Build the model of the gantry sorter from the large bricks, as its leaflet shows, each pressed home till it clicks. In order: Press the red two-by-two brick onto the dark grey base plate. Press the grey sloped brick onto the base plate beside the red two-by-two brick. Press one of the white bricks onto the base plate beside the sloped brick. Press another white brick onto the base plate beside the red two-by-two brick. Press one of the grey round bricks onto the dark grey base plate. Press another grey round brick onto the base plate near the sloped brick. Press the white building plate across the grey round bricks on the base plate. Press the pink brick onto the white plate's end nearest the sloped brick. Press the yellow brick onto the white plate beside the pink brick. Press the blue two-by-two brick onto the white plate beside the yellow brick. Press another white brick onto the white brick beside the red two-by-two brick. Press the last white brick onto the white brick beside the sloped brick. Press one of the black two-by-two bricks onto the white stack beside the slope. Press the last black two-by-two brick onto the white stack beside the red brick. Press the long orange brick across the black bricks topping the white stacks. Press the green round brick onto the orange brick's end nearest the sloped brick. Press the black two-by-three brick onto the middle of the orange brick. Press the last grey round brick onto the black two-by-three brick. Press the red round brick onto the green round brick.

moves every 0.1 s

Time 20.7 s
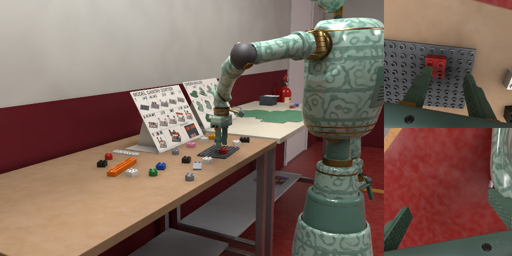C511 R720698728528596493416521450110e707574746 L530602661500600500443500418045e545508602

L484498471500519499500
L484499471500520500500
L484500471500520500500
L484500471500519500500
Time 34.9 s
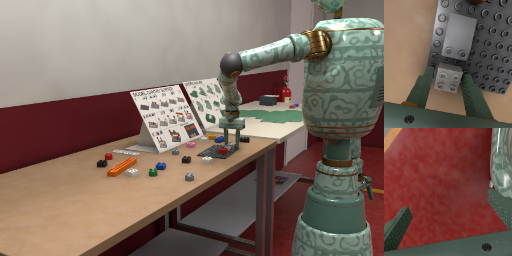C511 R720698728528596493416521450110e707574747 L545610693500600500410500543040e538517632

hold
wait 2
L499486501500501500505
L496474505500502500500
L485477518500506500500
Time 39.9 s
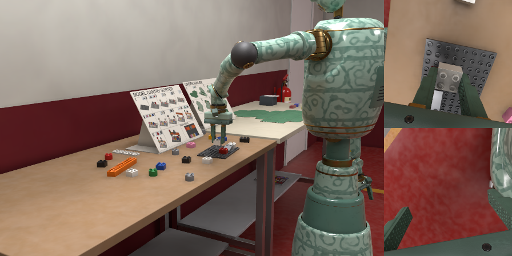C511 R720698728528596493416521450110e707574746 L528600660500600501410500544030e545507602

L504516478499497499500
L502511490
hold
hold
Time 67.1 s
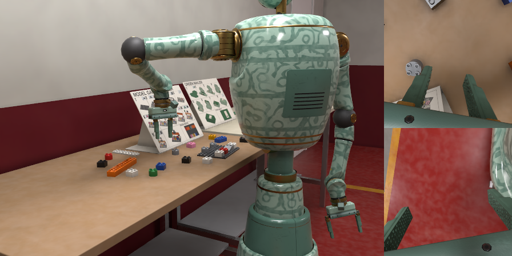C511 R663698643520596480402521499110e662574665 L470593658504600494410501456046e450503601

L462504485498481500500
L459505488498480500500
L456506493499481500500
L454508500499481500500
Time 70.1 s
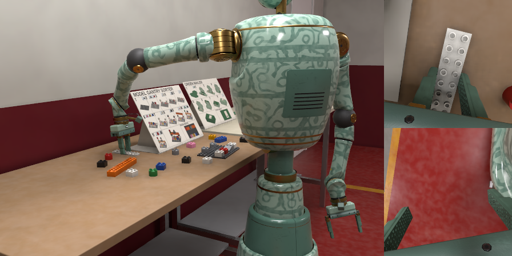C511 R663698643520596480402521499110e662574665 L427613676511599494452500412031e450512631

L500489495
L504486487500501500500
L510485476500502500500
L520485465500507500500
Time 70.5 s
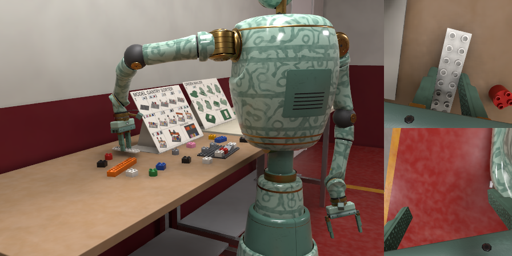C511 R663698643520596480402521499110e662574665 L429608671510599494450500413031e448508623

L529486459500512499500
L534487461500516499500
L536488467500518499500
L538490476499519499500
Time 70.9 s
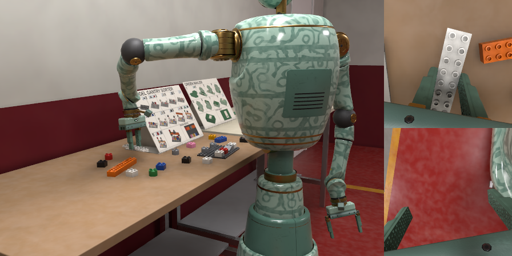C511 R663698643520596480402521499110e662574665 L442602654508599493433500426031e450503602

L539491483499519499500
L538492490499519499500
L538493495500519500500
L538495500500519500500
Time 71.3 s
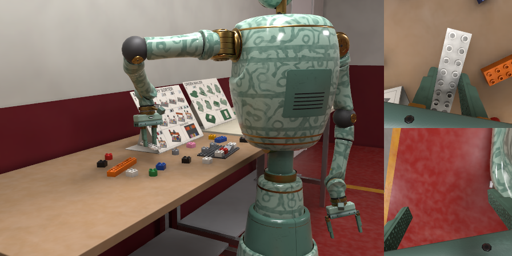C511 R663698643520596480402521499110e662574665 L459599649506599490415500448031e452502595

L538496503500518499500
L537497506499518499500
L535498508499519500500
L534500512500519500500
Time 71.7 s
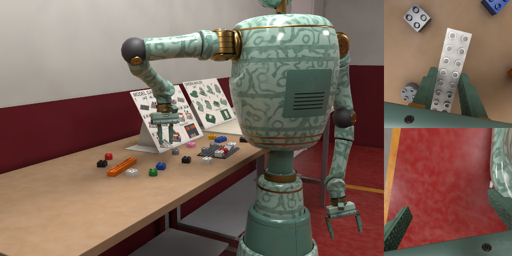C511 R663698643520596480402521499110e662574665 L474597651503599488403499474031e450503601

L533501517500519499500
L532502520500519499500e495507542
L532502522500519500500
L532502524500518500500
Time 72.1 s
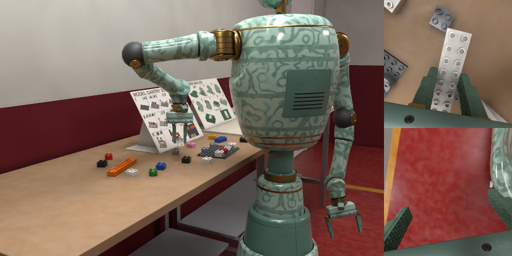C511 R663698643520596480402521499110e662574665 L489598660499599488400499502031e448507619

L533502526500518500500
L536500529500519499500
L538498530500518499500
L539498531500516500500
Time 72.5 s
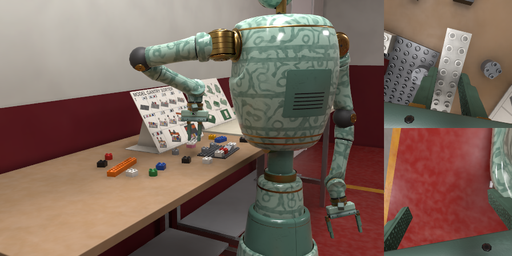C511 R663698643520596480402521499110e662574665 L504599671496599488404500529031e452511643

L538500531501514500500
L532504526501509500500
L524506519
L513504510
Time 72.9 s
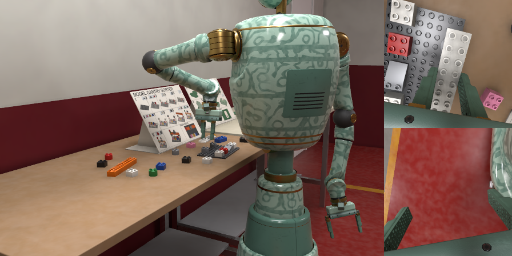C511 R663698643520596480402521499110e662574665 L518600683494599489409499542031e462515661

L504501503500500499500
hold
hold
hold
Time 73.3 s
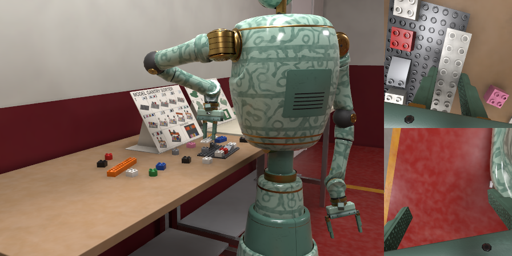C511 R663698643520596480402521499110e662574665 L519600683495599489409500542031e463515662

hold
L500507499
L500513499
L500512500
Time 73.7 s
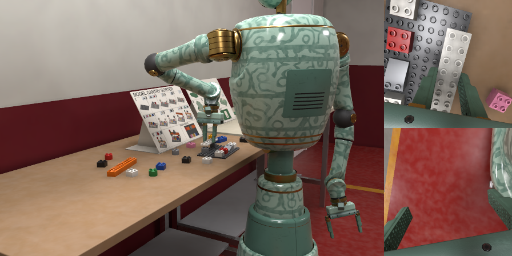C511 R663698643520596480402521499110e662574665 L519604683495599489409500542031e463517662

L500508500
L500505500
L500505500
L500507500
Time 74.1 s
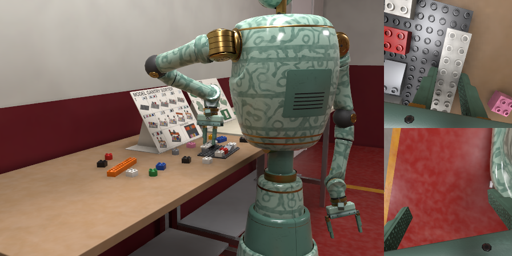C511 R663698643520596480402521499110e662574665 L519606683495599489409500543031e464519662

L500509499
L500513499500500500500
L500515499
hold
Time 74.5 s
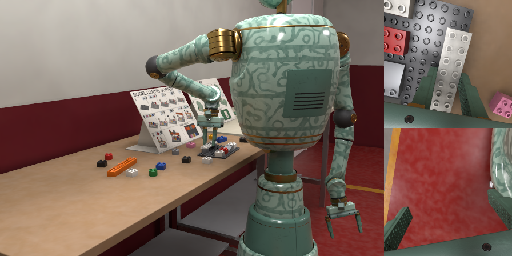C511 R663698643520596480402521499110e662574665 L519608684494599489410499543031e464519662

L500510499
L500504499
L500499499
L500498499
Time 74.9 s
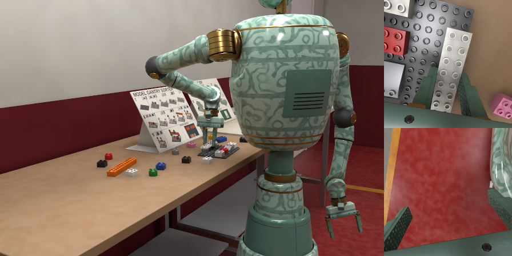C511 R663698643520596480402521499110e662574665 L519607683494599489410500543031e464520662

hold
L500498499
hold
hold
hold
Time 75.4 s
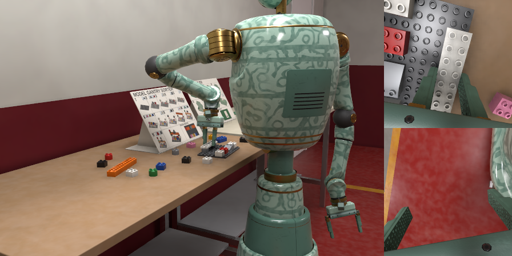C511 R663698643520596480402521499110e662574665 L519607683494599489409500543031e464519662

L500499500
hold
L500499500
hold
L500499500
hold
L500499500500500500510
hold
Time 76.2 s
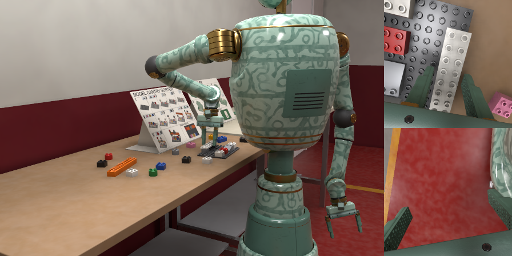C511 R663698643520596480402521499110e662574665 L519607683494599489410499543041e464519662

hold
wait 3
L500487500501501500505
L498474503501502499500
L489471511502504498500
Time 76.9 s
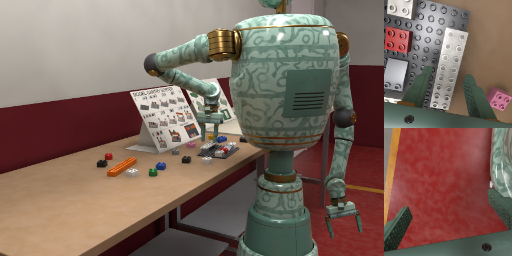C511 R663698643520596480402521499110e662574665 L519603684495599490410499543046e462516661

L478476520503506498500
L471486527503507498500
L468495530503507498500
L469504529504506498500e495497491
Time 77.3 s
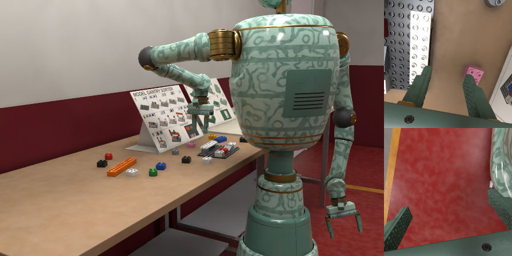C511 R663698643520596480402521499110e662574665 L508595695498600495415500552046e458510655

L474510526504506498500
L482516518503505499500
L490518509502504499500
L496512503
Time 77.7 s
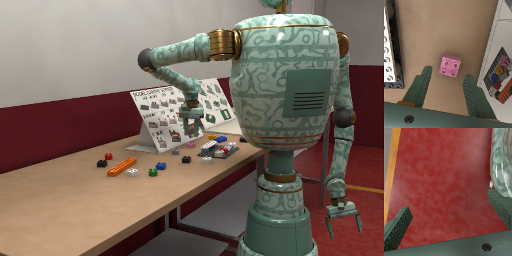C511 R663698643520596480402521499110e662574665 L500600703500600499419500558046e457513654

hold
hold
hold
L501513501501501500500
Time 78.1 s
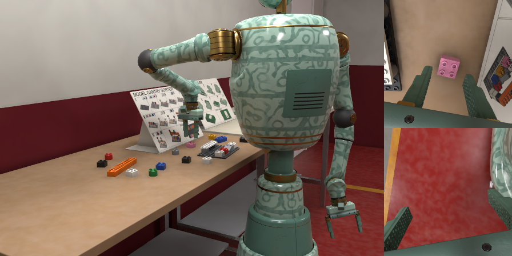C511 R663698643520596480402521499110e662574665 L499602703500600500419500559046e458513654

L501524501
L501525500500501500500
L500518500
L500509500
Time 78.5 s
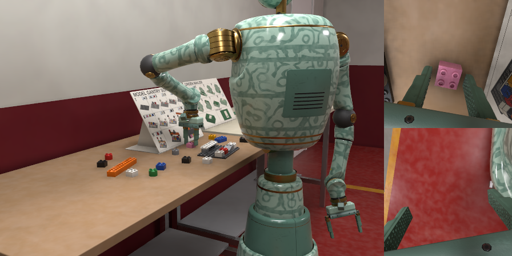C511 R663698643520596480402521499110e662574665 L499611704500600500420500560046e460519656

hold
hold
L500499500500500500472
hold
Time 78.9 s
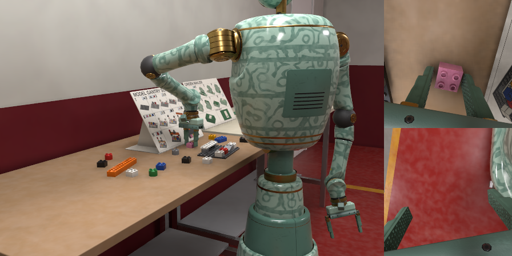C511 R663698643520596480402521499110e662574665 L499612704500600500420500560031e460519656

hold
hold
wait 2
L507488497500498500500
L515475494500496500500
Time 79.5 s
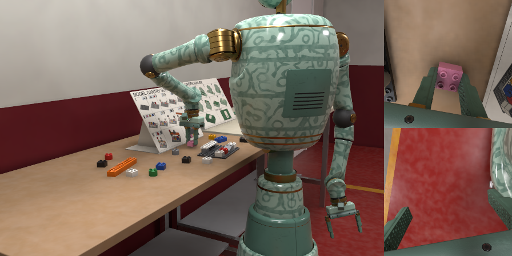C511 R663698643520596480402521499110e662574665 L500610703500600500420500559030e460518655

L528471490500493500500
L538474487500491500500
L543476486500490500500
L541479486499491500500
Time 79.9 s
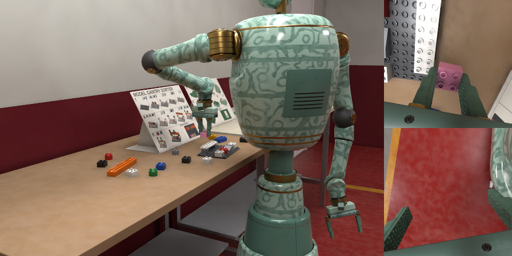C511 R663698643520596480402521499110e662574665 L517597697500600501412499547030e461514659

L530490489499493500500
L519501492499495500500
L510504496
hold
